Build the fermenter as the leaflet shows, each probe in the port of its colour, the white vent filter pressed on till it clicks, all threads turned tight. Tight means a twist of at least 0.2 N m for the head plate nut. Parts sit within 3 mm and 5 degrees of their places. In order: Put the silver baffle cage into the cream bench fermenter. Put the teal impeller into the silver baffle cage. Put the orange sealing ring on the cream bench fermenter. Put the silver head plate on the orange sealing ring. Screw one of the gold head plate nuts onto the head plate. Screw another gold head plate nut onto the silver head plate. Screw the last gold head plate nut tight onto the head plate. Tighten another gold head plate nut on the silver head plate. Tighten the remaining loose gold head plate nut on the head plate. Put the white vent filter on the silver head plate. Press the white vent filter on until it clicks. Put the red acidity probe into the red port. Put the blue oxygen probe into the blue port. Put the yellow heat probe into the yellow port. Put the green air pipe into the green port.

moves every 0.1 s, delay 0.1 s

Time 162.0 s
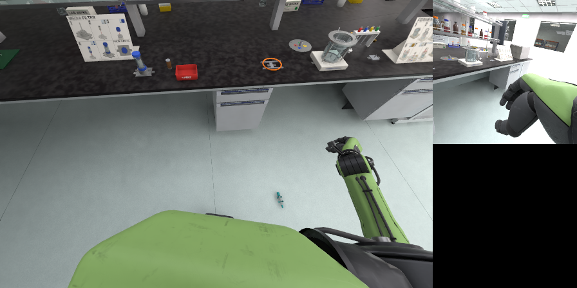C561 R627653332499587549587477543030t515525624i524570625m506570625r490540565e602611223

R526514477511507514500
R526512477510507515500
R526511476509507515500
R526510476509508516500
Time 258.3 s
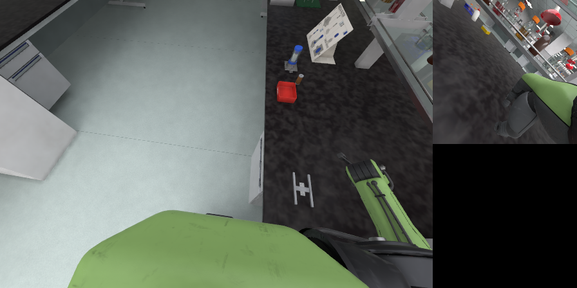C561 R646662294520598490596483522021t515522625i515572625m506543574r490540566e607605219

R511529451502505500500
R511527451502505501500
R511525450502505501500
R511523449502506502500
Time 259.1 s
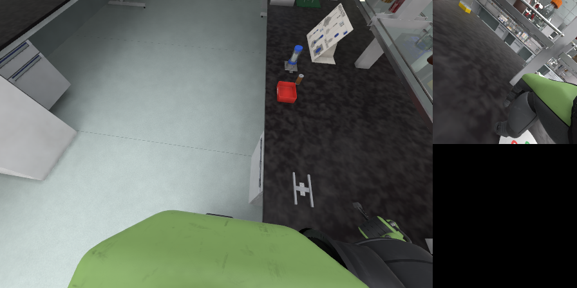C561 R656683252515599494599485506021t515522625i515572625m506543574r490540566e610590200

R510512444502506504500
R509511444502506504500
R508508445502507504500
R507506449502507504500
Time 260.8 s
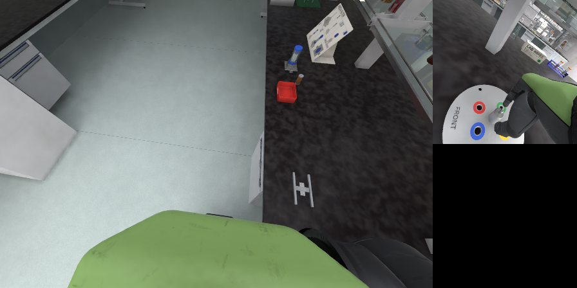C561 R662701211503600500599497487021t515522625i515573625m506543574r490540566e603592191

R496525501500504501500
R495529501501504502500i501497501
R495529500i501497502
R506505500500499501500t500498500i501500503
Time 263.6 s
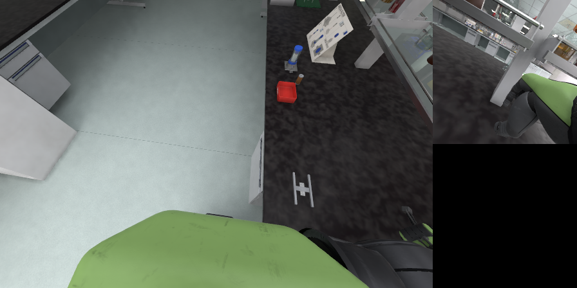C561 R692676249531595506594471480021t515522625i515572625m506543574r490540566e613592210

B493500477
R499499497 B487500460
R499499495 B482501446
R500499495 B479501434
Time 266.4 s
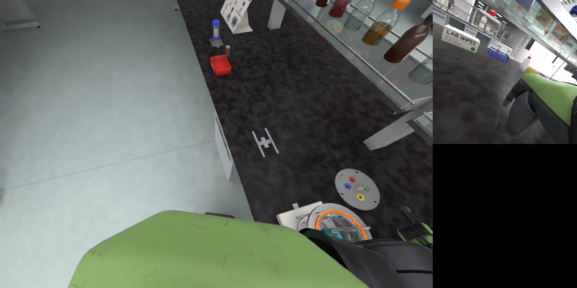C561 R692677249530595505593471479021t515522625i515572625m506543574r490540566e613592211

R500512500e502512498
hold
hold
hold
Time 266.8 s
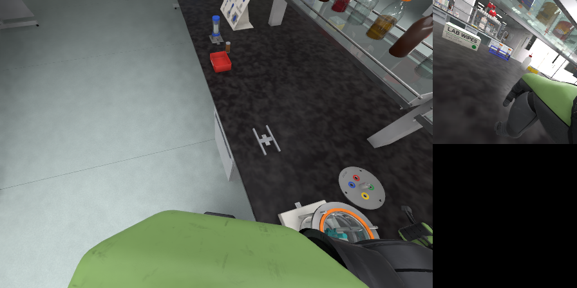C561 R692676249531595505593471479021t515522625i515572625m506543574r490540566e613592210

hold
hold
R500496510500502499500
R500492521501504498500
R500486534501506497500
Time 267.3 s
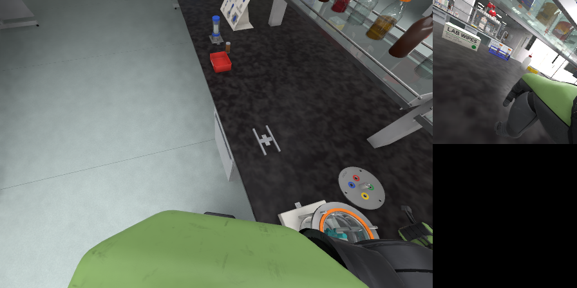C561 R692676250531595505593470478021t515522625i515572625m506543574r490540566e613593211

R498483542501509498500
R494481549502512500500
R489482551502514503500
R482487549502515506500
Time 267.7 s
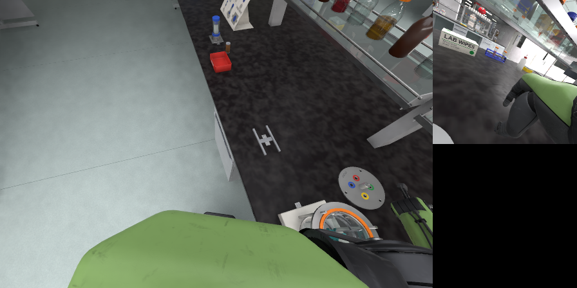C561 R691670266534594503589469466021t515522625i515572625m506543574r490540566e612598221

R476494545502516509500
R473499539502515511500
R473499536501514512500
R474498531500513513500
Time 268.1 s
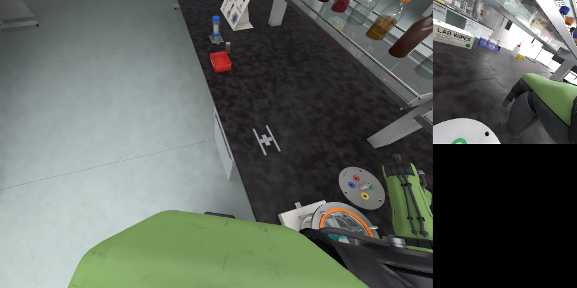C561 R682666285523597500583481447021t515522625i515572625m506543574r490540566e608604239

R476497527500512512500
R480498521500509510500
R486498515500506507500
R493498508500503504500
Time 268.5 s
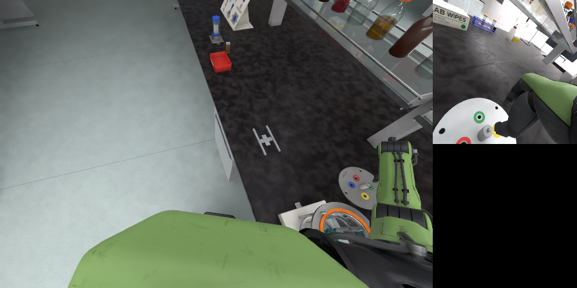C561 R672666296506600498575494434021t515522625i515572625m506543574r490540566e605604255

R497499502
hold
hold
R500506500500496500500
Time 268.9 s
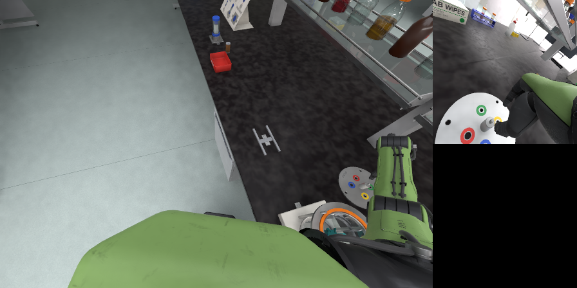C561 R670665298503600498573497432021t515522625i515572625m506543574r490540566e604603258

R500512500500492500500
R500519500500488500500
R500523500500485500500
R500526500500482500500
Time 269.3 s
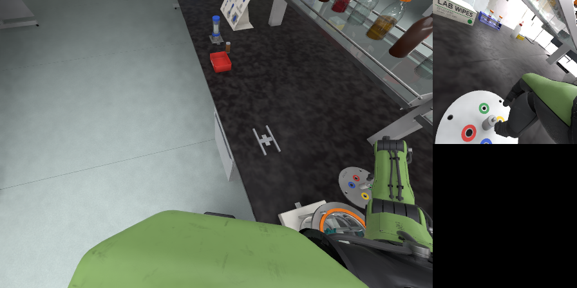C561 R670670298503600498579497439021t515522625i515572625m506543574r490540566e604605256

R499526500500481500500
R499523500500482500500
R500520500500484500500
R501516501501487499500
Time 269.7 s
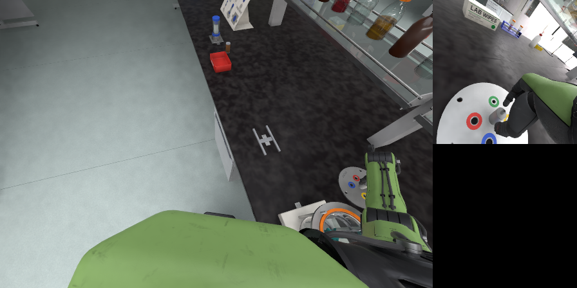C561 R670680298503600498592497461021t515522625i515572625m506543574r490540566e602609252

R500513500501490499500
R499507500500494500500
hold
R500500500500500500500
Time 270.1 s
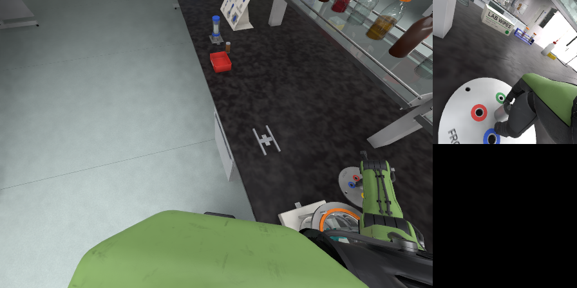C561 R670685298503600499597497476021t515522624i515572625m506543574r490540566e601610250

Rt500499500
Rt500504500i500497500
Ri499496500
Rt500505500
Rt500505500i500496500
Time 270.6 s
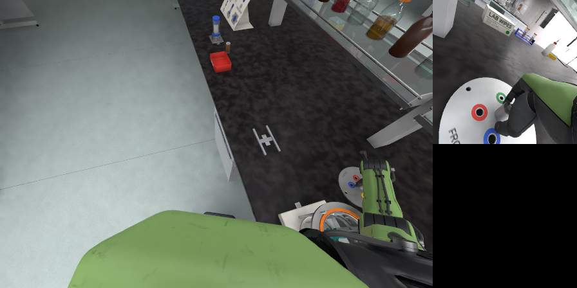C561 R670685298503600499597497476017t515524624i515570625m506543574r490540566e601610250

Rt500505500i500496500
Rt500505500i500496500
Rt500502500i500496500
Rt500500499i500495500
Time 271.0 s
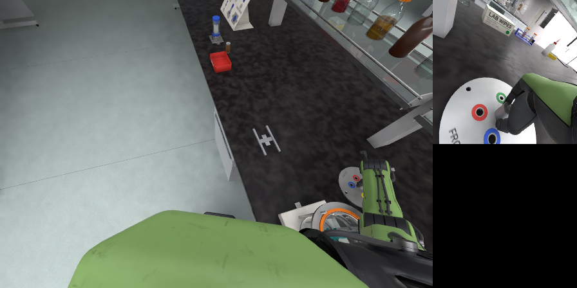C561 R670685298503600499597497476011t515528625i515566625m506543574r490540566e601610250

hold
Rt501515496i502488496m500500499r500500499
Rt503529490i505476490m500500497r500500497
Rt505540483i507467483
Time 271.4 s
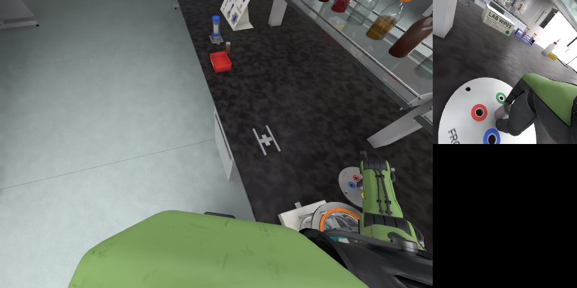C561 R670685298503600499597497476009t515529624i516562625m506543574r490540565e601610250

Rt504538483m500500497r500500497
Rm500500497r500500497
Rm500500497
R500500499t506536483m500500497r500500497
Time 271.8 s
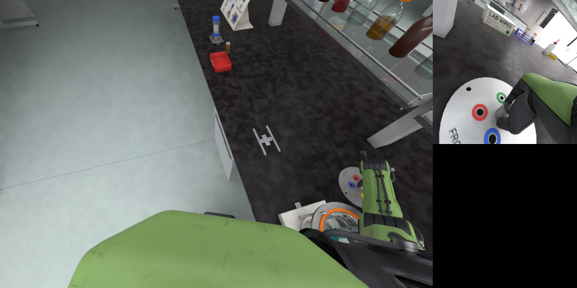C561 R670685298503600499597497476007t514531624i515562625m506544570r490540561e601610250

hold
Rm500500497r500501497
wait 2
R501499499500501500500m500501497r500501498
R501498499500502500500
R501496500500503500500
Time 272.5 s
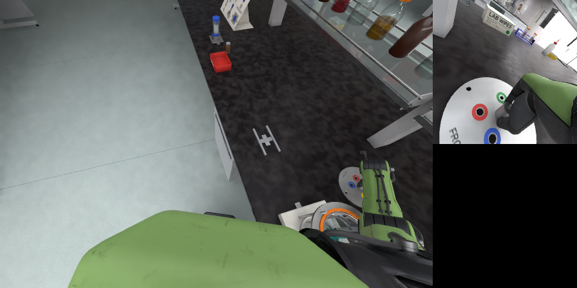C561 R670685298503600499597497475007t514531624i515562625m506544565r490541557e601610250

R501494500500504500500
R501493500500504499500
R500491500500504499500
R500489500500505499500
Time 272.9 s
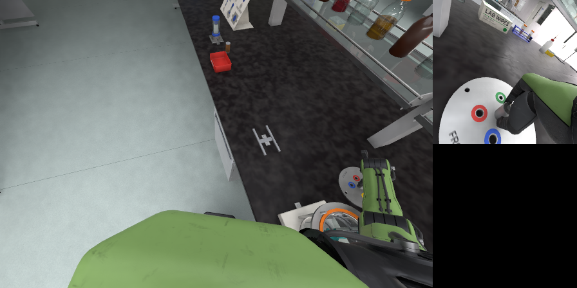C561 R669685297502600499596497471008t514531624i515562625m506545563r490542556e600610250

R500487502501505499500
R500488503501505499500
R499492504500505500500t506523488i505477487r500501500
R499493504500506500500
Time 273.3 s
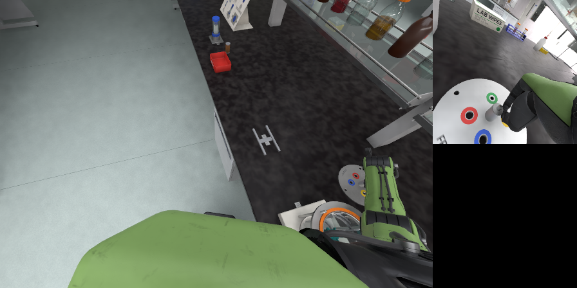C561 R671681298503600499593497464000t512545620i517552622m507545563r490542556e602609252

R499493503500505500500t503494505i498511504m500499511r500498510
R498493502500505500500t503495505
R498493502500504500500t503496504
R498496502500504500500t503500501i500500501
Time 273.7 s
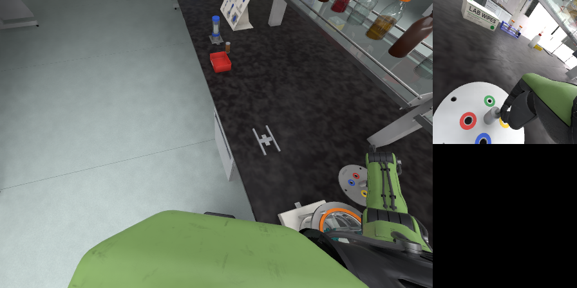C561 R670678298503600499590497457000t512543622i516558625m507543571r490540563e602608253

R499497501500503500500t504515494i503482494m500500499r500500499
R499499500500502500500t505528486i506469486m500500497r500500497
Rt507534481i507468482
Rt506532482m500500497r500500497
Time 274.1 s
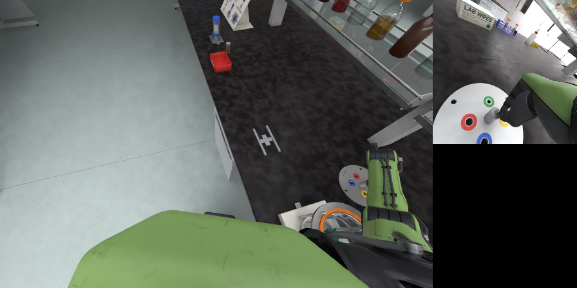C561 R670677298503600499588497453000t513545623i517554624m507543572r490540564e602608253

R499499499499500500500t507529483i506473484
R496498494497501501500t506513492i503486493m499500500r499500500
R492496489494503502500t504488501i500508501m500500502r500500503
R490493485492505502500t503474502i498520502m500499503r500500504
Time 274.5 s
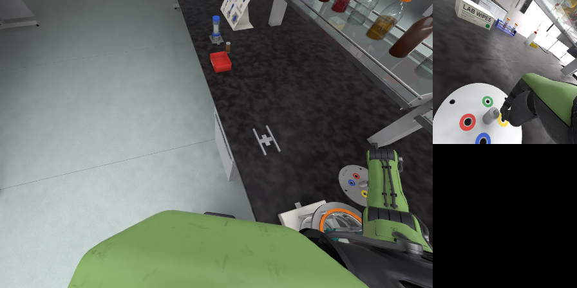C561 R670676297503600497588496453000t511547622i517553623m506544570r490540562e602608252

R492489486492506502500t501475503i497521503m500500504
R496487492494505502500i498514502m500500502
R501485502498504501500t500494500m500501502
R507484513504504499500
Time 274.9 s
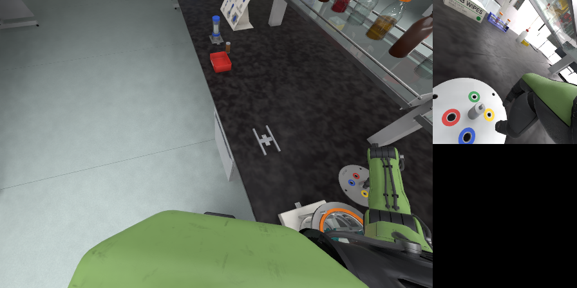C561 R666672292500599488585494447021t514522624i516573626m506543574r490540566e603608252

R510484519507503497500
R510487519508502497500i500499499
R508490514506501498500
R504495508503501499500t501501501
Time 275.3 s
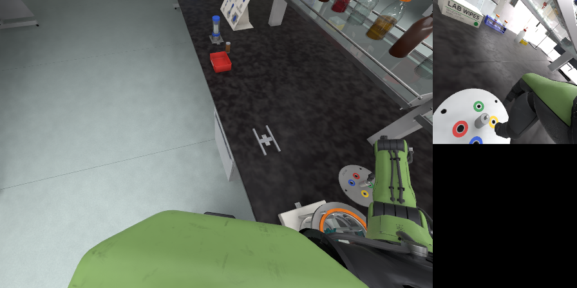C561 R670667298502600495582496443022t514521624i516573626m506544575r490540566e604605256

R501498503i499500500
hold
hold
R500506500500497499500
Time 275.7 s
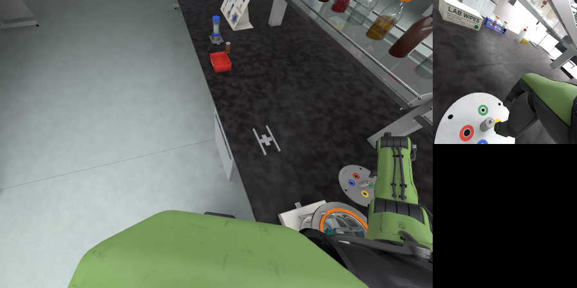C561 R671665300503600498582497442021t515522625i515572625m506544575r490540566e605604257

R500512500500493499500
R499519499500489500500
R500523500500486500500
R500526500500483500500
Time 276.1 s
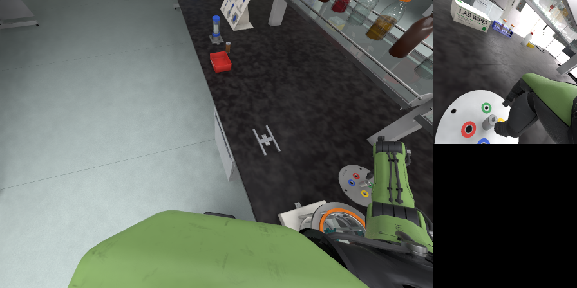C561 R671671300503600498587496452021t515522625i515572625m506544575r490540566e604605255

R500527500500482500500
R499524500501484500500
R499520500501487500500
R500515500501489500500
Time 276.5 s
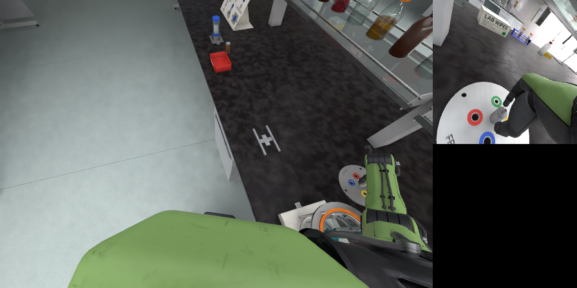C561 R671681300503600499596496473021t515522625i515572625m506544575r490540566e602609252

R500512500500491500500
R500507500
hold
hold
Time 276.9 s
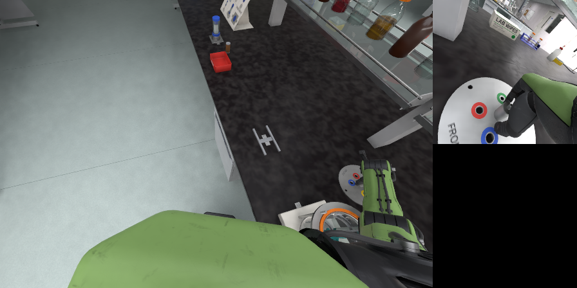C561 R671685300503600499598497483021t515522625i515572625m506544575r490540566e601610251

Rt500505500i500496500
Rt500506500i500495500
Ri500495500
Rt500506500i500495500
Rt500506500i500495500
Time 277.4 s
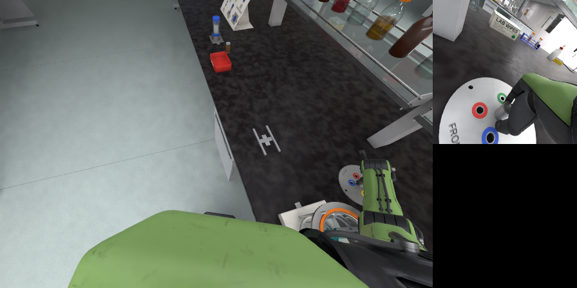C561 R671685300503600500598497483015t515526625i515568625m506544575r490540566e601610251

Ri500495500
Rt500501499i500494500
Rt501509497i501492498m500500499
Rt502523492i504479492m500500497r500500498
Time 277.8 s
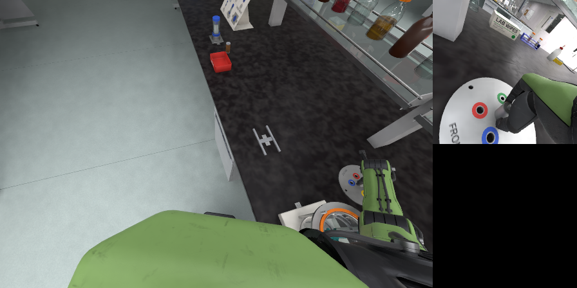C561 R671685300503600500598497483010t515529625i515565626m506544575r490540566e601610251

Rt504536485i506468484r500500497
Rt505539482i507466482m500500497
Rt503531487i504473487m500500497r500500497
Rt503523492i503480492m500500497r500500497
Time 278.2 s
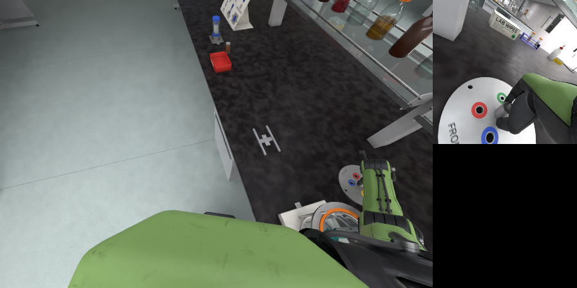C561 R671685300503600499598497483007t515531624i516562625m507544571r490540563e601610251

Rt502518494i502485494m500500497
Rt502521493i501480493m500500497r500500497
Rt502519494i502482494m500500497
R501498500t503522493i503480493m500500497r500501497
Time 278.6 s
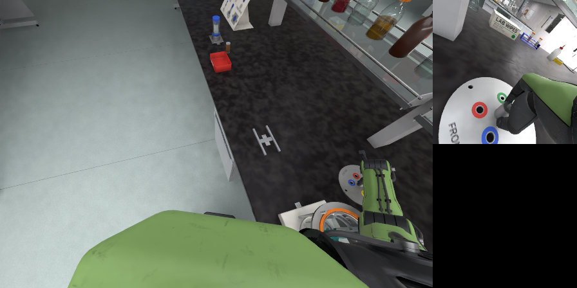C561 R671685300503600499598497483008t514531624i515563625m507544568r490540559e601610251

R501497500500501500500t504525491i504477491m500500497
R501496500500502500500t503518494i503484494m500500497r500501498
R500494500500503499500t503522492i503481492r500501499
R500492500501504499500t504526491i504477491m500501498r500501499
